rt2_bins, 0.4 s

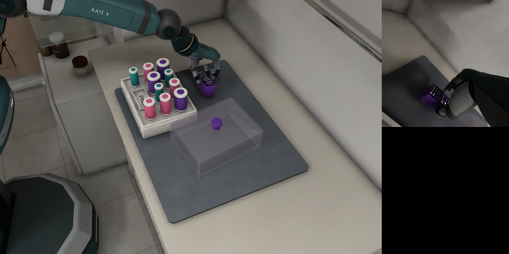R 746 54 73, 2 -10 -99, 98 20 0, 16, tips 15 26 124, 15 69 125, 7 43 72. Base. Camera 562 -725 773, 12 64 -76, 99 -17 1

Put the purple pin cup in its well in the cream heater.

0 101 103 187 128 128 118 254 128 128 128 128 127 128 128 128 125 128 128 128
